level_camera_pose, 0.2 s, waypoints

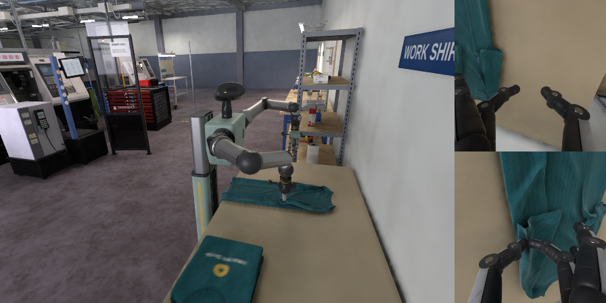R 303 755 1182, 11 93 35, 26 -37 89, 0, tips 0 -12 142, 23 78 145, 0 4 141, -23 78 145. L 457 647 1629, -9 96 -25, 30 26 92, 35, tips 0 27 145, 23 -103 129, 0 -25 147, -23 -100 131. Base. Camera 822, -1 36 93, 100 3 0
R576689545511593535526463589000t500500500i500500500m500500500r500500500 L614662657491596475530526592035t500500500i500500500m500500500r500500500 B500500500

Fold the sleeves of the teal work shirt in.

R577686547511594533529465589000t500525486m500469479 L614662657492596475530526592035t500500499i500500499m500501499r500496496
